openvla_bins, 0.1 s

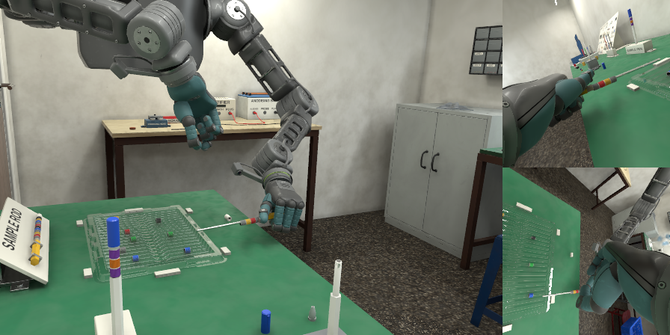R -85 -28 762, 28 96 -4, 21 -2 98, 12, tips 17 28 106, 17 66 107, 6 44 74, -10 40 66. L 47 149 809, -11 97 -24, -34 19 92, 0, tips 64 -96 80, 23 -47 56, 5 -45 53, -12 -43 47. Base. Camera 328, 3 -97 -23

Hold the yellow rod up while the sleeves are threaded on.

128 128 128 128 128 128 32 128 128 128 128 128 128 128 128 128 128 128 128 128 129 127 130 129 123 0 128 128 128 128 128 128 128 128 128 128 128 128 128 128 128
